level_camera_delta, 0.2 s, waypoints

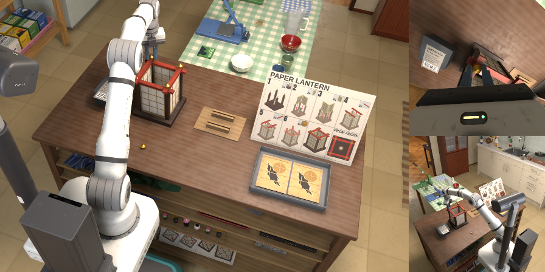R -152 1059 1314, 0 100 0, 96 0 27, 21. Base. Camera 1282, 5 76 64, 100 -6 0

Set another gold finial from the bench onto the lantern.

R499498500500516500479 B501500500
